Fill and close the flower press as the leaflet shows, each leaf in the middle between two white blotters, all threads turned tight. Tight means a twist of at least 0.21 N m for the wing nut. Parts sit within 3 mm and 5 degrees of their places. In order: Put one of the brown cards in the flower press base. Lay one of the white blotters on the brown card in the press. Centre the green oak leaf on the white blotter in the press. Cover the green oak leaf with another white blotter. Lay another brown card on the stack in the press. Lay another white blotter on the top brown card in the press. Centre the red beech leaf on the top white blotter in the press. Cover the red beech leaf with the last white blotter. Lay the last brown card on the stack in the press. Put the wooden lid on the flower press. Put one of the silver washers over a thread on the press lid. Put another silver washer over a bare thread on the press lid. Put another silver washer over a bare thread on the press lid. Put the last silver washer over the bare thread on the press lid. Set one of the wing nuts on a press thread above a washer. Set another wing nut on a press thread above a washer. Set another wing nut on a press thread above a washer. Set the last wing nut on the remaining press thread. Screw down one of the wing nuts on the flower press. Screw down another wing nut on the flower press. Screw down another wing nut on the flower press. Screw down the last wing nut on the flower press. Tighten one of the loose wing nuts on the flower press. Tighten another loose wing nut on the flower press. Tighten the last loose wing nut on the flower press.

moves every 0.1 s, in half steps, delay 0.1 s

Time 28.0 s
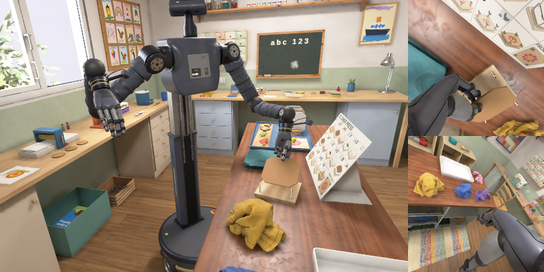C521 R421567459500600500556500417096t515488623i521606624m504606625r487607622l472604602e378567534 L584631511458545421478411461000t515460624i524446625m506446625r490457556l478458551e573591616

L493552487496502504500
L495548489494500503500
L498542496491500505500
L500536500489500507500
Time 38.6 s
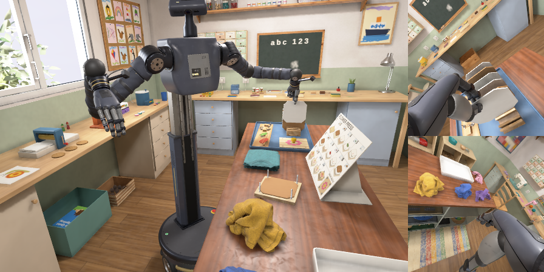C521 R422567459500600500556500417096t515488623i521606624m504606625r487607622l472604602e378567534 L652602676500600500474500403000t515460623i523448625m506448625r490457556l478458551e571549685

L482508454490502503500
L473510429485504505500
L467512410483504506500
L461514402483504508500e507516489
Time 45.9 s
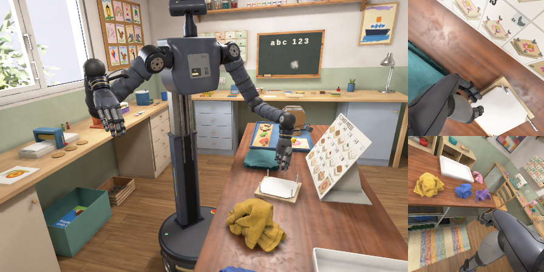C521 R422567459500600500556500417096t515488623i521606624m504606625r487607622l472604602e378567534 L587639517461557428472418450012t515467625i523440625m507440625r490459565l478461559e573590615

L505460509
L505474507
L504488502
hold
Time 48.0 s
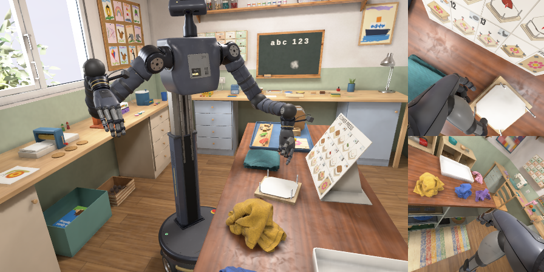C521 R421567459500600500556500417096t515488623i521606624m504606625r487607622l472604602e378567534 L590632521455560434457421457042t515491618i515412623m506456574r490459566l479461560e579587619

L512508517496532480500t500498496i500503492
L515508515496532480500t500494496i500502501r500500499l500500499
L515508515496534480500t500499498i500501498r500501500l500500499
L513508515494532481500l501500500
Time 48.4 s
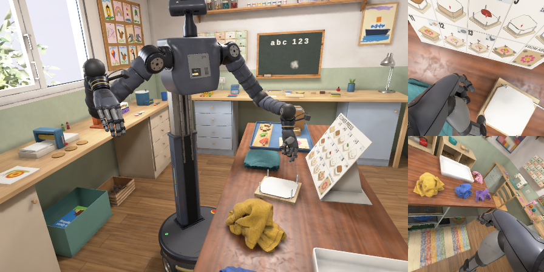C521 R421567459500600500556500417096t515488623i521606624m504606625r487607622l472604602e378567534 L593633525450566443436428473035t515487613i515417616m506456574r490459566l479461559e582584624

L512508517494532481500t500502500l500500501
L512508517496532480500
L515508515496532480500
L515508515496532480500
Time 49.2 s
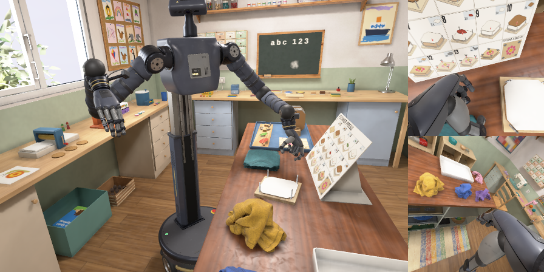C521 R421567459500600500556500417096t515488623i521606624m504606625r487607622l472604602e378567534 L598636533449578464414451515037t515489613i515417614m506456574r490460566l478461560e588578633

L513508515496532480500e520476520
L511508515496532480500e518476518
L513506515496532482500
L510508517496532482500
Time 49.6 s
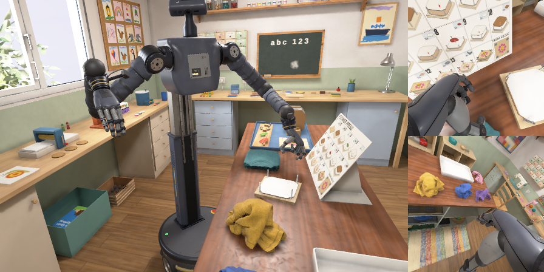C521 R422567459500600500556500417096t515488623i521606624m504606625r487607622l472604602e378567534 L600637536453584473414464537037t515489613i515417614m506456574r490460566l478461560e591574637

L510508517494532479500
L510508517494532479500
L512508517496532480500
L513508515496532482500
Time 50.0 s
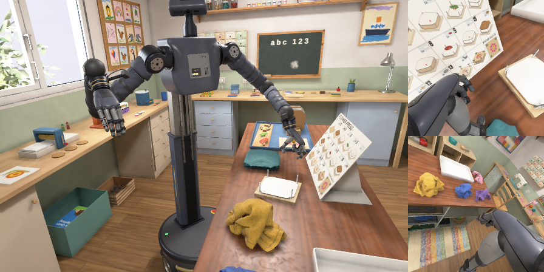C521 R421567459500600500556500417096t515488623i521606624m504606625r487607622l472604602e378567534 L603639540461590480421479558037t515489613i515417614m506456574r490460566l478461560e593570641

L510508517496532482500
L510508517496532480500
L510508517494534479500
L512508517494534479500
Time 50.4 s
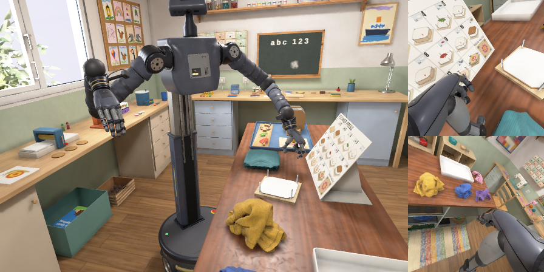C521 R422567459500600500556500417096t515488623i521606624m504606625r487607622l472604602e378567534 L605640544471595486436491576037t515489613i515417614m506456574r490460566l478461560e596566644

L510508517496532482500
L510510517496532482500
L510510517496532482500
L510508519496532480500
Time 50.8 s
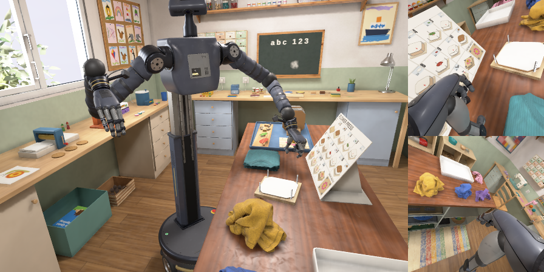C521 R422567459500600500556500417096t515488623i521606624m504606625r487607622l472604602e378567534 L608642548482598488456503590037t515489613i515417614m506456574r490460566l478461560e599560646

L510508519496530480500
L509508515496526483500
L507506511497520490500
L504504504499512494500
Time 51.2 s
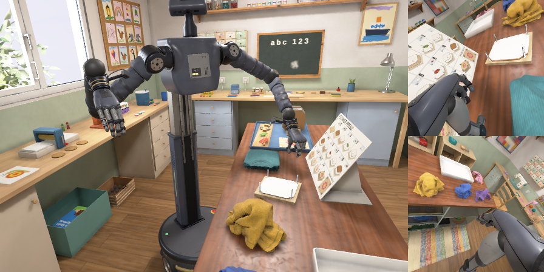C521 R421567459500600500556500417096t515488623i521606624m504606625r487607622l472604602e378567534 L610643551493599488478510597037t515489613i515417614m506456574r490460566l478461560e602554647

L504504502
hold
hold
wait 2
B500500502
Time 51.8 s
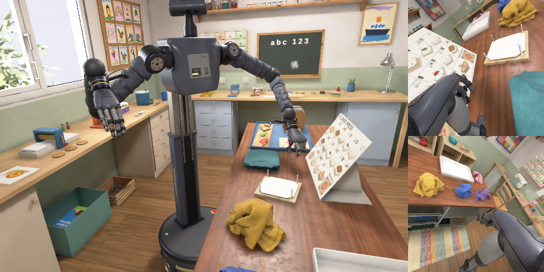C521 R421567459500600500556500417096t515488623i521606624m504606625r487607622l472604602e378567534 L610643552495599488480511597037t515489613i515417614m506456574r490460566l478461560e603554646

B500500510
B499500520
R504502500 B499500532
L502502504 B500500543
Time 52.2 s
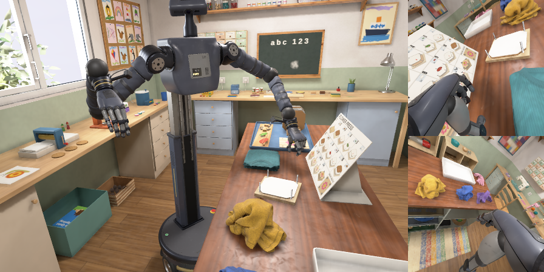C521 R427568457500600500559500419096t515488623i521606624m504606625r487607622l472604602e380567532 L612643557495599488476510597037t515489613i515417614m506456574r490460566l478461560e601554650

B500500552
B499500558
R504502498 B499500565
B500500572
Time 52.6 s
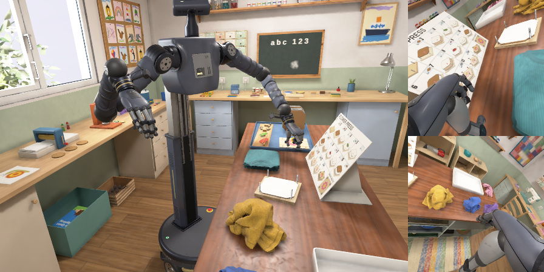C521 R451568451500600500571500430096t515488623i521606624m504606625r487607622l472604602e391567518 L617643579497599487461510592037t515489613i515417614m506456574r490460566l478461560e593553668

B499500577
L502504502 B499500579
B499500581
R502500502 B499500581
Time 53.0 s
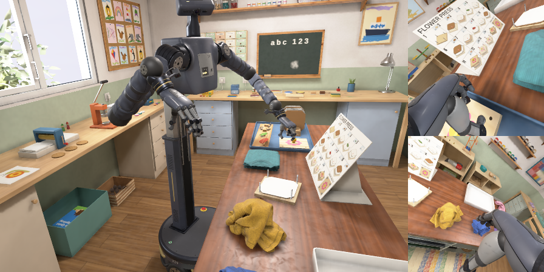C521 R486568448500600500585500448096t515488623i521606624m504606625r487607622l472604602e412567501 L619643612500599487441510580037t515489613i515417614m506456574r490460566l478461560e575553692

B499500579
B499500576
B499501571
B499501565
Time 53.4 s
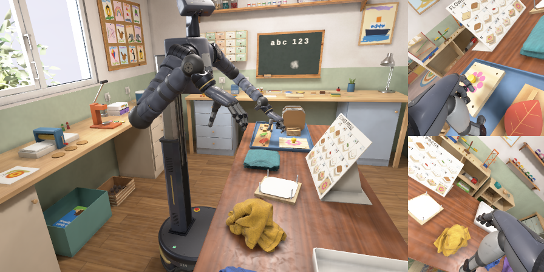C521 R520567456500600500595500469096t515488623i521606624m504606625r487607622l472604602e438567488 L611643645503599487424511564037t515489613i515417614m506456574r490460566l478461560e552553712

B499501559
R517510494 B499501550
L508506501 B499501541
B500501531
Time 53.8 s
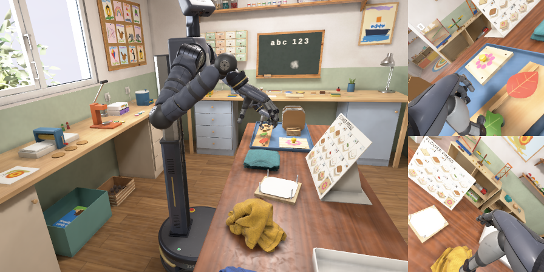C521 R546568464500600500599500485096t515488623i521606624m504606625r487607622l472604602e459566481 L604643665505599488415510551037t515489613i515417614m506456574r490460566l478461560e532554722

R488500501 B500501521
L496500500 B499501509
hold
R496504496
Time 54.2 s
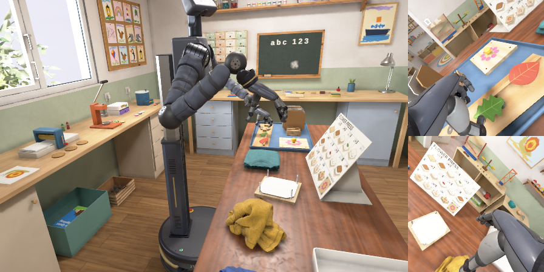C521 R552567468500600500600500490096t515488623i521606624m504606625r487607622l472604602e466567482 L600643672506599488412511547037t515489613i515417614m506456574r490460566l478461560e522554726

hold
hold
hold
L502504498
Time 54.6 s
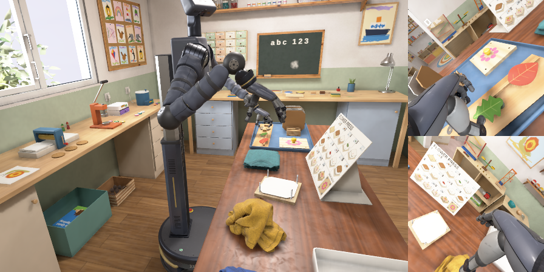C521 R551567468500600500600500490096t515488623i521606624m504606625r487607622l472604602e465567482 L600643672506599488412511547037t515489613i515417614m506456574r490460566l478461560e522554726

hold
hold
hold
L498518500495498489500 B500500500
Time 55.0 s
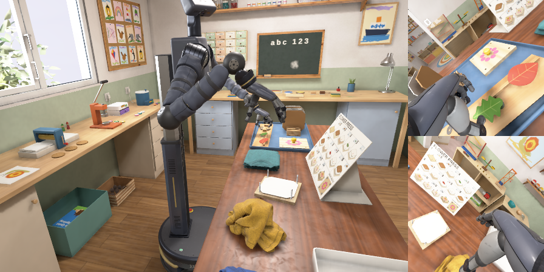C521 R551567468500600500600500490096t515488623i521606624m504606625r487607622l472604602e465567482 L600643672506599488412511547037t515489613i515417614m506456574r490460566l478461560e522554726

L494534499490498481500
L490538501488498479500
L494532503490498481500
hold
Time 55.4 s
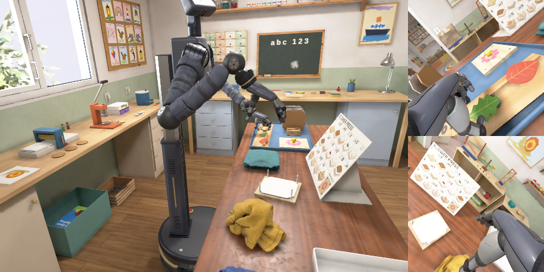C521 R551567468500600500600500490096t515488623i521606624m504606625r487607622l472604602e465567482 L599648672518597481414525544037t515489613i515417614m506456574r490460566l478461560e517559725

L502510500498500496500
hold
hold
hold
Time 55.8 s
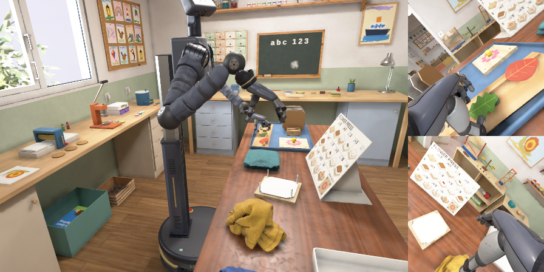C521 R551567468500600500600500490096t515488623i521606624m504606625r487607622l472604602e465567482 L599650672521596480415528544037t515489613i515417614m506456574r490460566l478461560e515562724

hold
L502502498
hold
hold
L502502498
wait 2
L502516498496500500500
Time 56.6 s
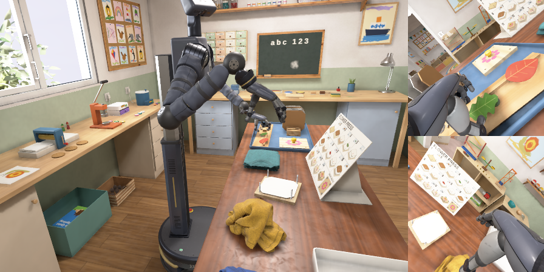C521 R551567468500600500600500490096t515488623i521606624m504606625r487607622l472604602e465567482 L599650672521596480415528544037t515489613i515417614m506456574r490460566l478461560e515562724

L502528498
L504528500496500500500
L504522500
L504514498
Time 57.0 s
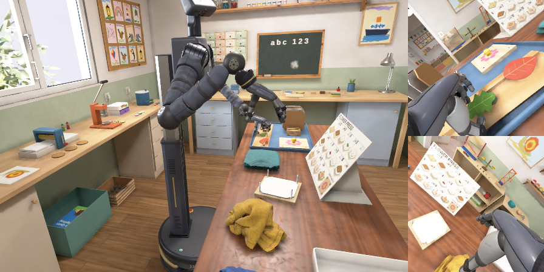C521 R551567468500600500600500490096t515488623i521606624m504606625r487607622l472604602e465567482 L599654671522595477415530543037t515489613i515417614m506456574r490460566l478461560e518563722

L504510496
L506510497
L509510495502500502500
L509510495503502506500
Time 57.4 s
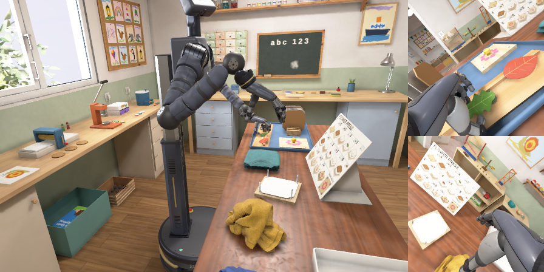C521 R550567468500600500600500490096t515488623i521606624m504606625r487607622l472604602e465567482 L599654671522595477415530543036t515488612i515417614m506456574r490460566l478461560e519563722

L509512495505502511500t499501502
L506512497507502515500t500502502
L504514496509502515500t499502502
L504514498509502513500
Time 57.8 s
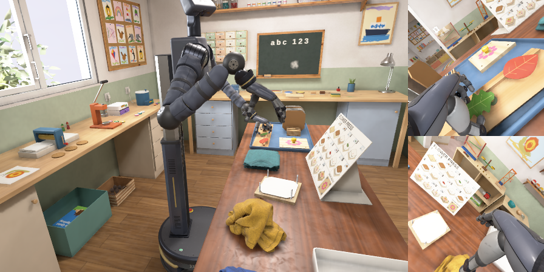C521 R550567468500600500600500490096t515488623i521606624m504606625r487607622l472604602e465567482 L600655671514597481413522545037t515488612i515417614m506456574r490460566l478461560e524561722

L502514500507500513500
L502512500
hold
hold
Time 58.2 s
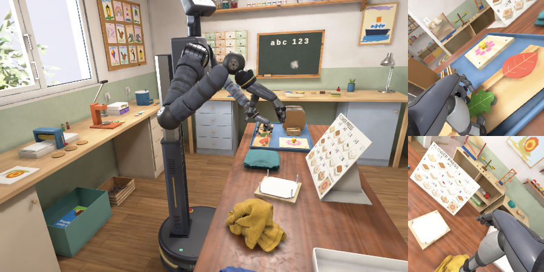C521 R551567468500600500600500490096t515488623i521606624m504606625r487607622l472604602e465567482 L600655670507599485412513546037t515489613i515417614m506456574r490460566l478461560e528558722

Lt501498499i500501500r500499500
Lt500495499i500505499m500500499r500499498l501500498
Lt500493499i500507499m500500497r500500497l501500497
Lr500500497
Lm500500497r500500497l501500497
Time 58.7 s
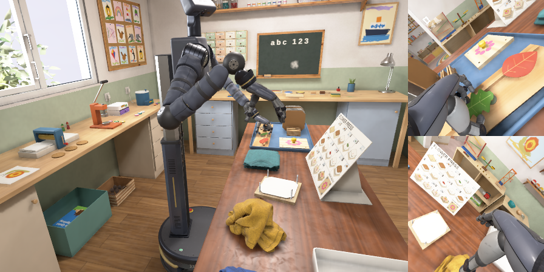C521 R551567468500600500600500490096t515488623i521606624m504606625r487607622l472604602e465567482 L600656671506599485412512546035t515487612i515419613m506456573r490460565l479461558e528558722

Lm500500497r500500497
L502504500m500500497r500500497l501500498
L502496500i501505499m500500497r500500497l500500498
L502488500
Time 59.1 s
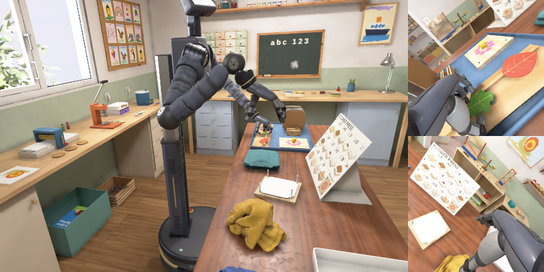C521 R551567468500600500600500490096t515488623i521606624m504606625r487607622l472604602e465567482 L600655671507599485412513546034t515487612i515420613m506456568r490460561l479461555e528558722

L502482500t500496499i500502499m500500497r500499498l500499498
L502474498i500503499
L500464500t501496499i501504499m500499497r500499498
L500462498i501504499l500499499
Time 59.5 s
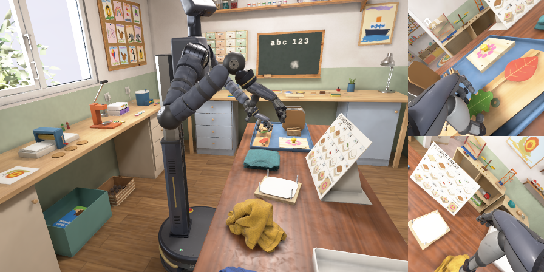C521 R551567468500600500600500490096t515488623i521606624m504606625r487607622l472604602e465567482 L600650671507599485412513546032t515485612i515421613m506456565r490459558l479460553e527556723

L502468500
L502480498t500498499i500501499m500500499r500499499l500499499
Lt500503497i500496497m500501511r500501509l500502508
L502502498t500503500i500497500m500501510r500501508l500502507
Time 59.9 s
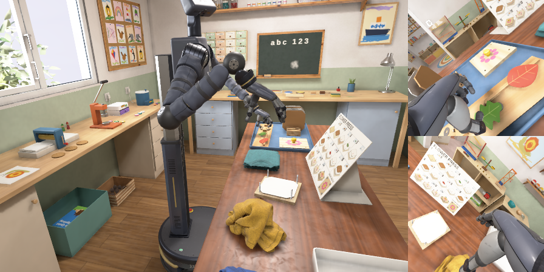C521 R551567468500600500600500490096t515488623i521606624m504606625r487607622l472604602e465567482 L600644671507599485412513546026t516481610i516425611m506455564r490459557l478459552e525552726

Lt500500499i500501499m500500505r500500504l500501503
Lt500502500i500499500m500500502r500500502l500500502
L498512500498498496500
L492526503495492489500t499504501i499496501m500500502
